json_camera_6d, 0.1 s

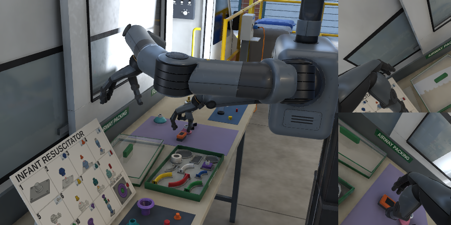R 58 70 1774, -6 92 38, -92 -20 33, 48, tips 16 14 124, 26 78 125, 6 79 125, -13 40 67. L -156 -44 1310, -3 93 37, 97 11 -20, 96, tips 17 13 122, 29 -106 123, 6 -107 125, -18 -107 121. Camera 1624, 3 -93 -37
{"right": {"position": [0.058, 0.070, 1.774], "rotation": [-0.376, 0.328, -0.867, -0.925, -0.197, 0.326], "gripper": 0.048, "thumb": [0.016, 0.014, 0.124], "index": [0.026, 0.078, 0.125], "middle": [0.006, 0.079, 0.125], "ring": [-0.013, 0.040, 0.067]}, "left": {"position": [-0.156, -0.044, 1.310], "rotation": [0.229, -0.349, 0.909, 0.973, 0.112, -0.202], "gripper": 0.096, "thumb": [0.017, 0.013, 0.122], "index": [0.029, -0.106, 0.123], "middle": [0.006, -0.107, 0.125], "ring": [-0.018, -0.107, 0.121]}}

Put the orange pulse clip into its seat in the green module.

{"right": {"position": [0.058, 0.077, 1.781], "rotation": [-0.401, 0.325, -0.857, -0.914, -0.206, 0.349], "gripper": 0.047, "thumb": [0.016, 0.015, 0.124], "index": [0.027, 0.079, 0.125], "middle": [0.006, 0.079, 0.125], "ring": [-0.013, 0.040, 0.066]}, "left": {"position": [-0.156, -0.044, 1.309], "rotation": [0.229, -0.349, 0.909, 0.973, 0.112, -0.202], "gripper": 0.096, "thumb": [0.017, 0.013, 0.122], "index": [0.029, -0.106, 0.123], "middle": [0.006, -0.107, 0.125], "ring": [-0.018, -0.107, 0.121]}}
